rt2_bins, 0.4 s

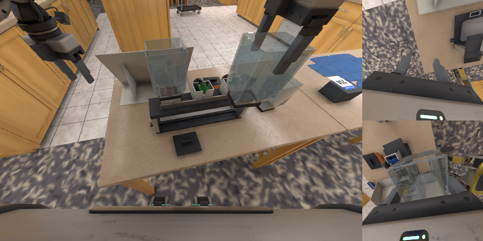R 400 -202 1150, 0 0 -100, -99 -12 0, 96. L 458 330 1051, 0 0 -100, -22 -98 0, 56. Base. Head 0 54. Camera 112 0 1291, 58 0 -81, 0 -100 0

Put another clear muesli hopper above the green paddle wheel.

0 176 180 133 128 128 140 61 128 128 128 128 128 128 124 128 128 128 128 128
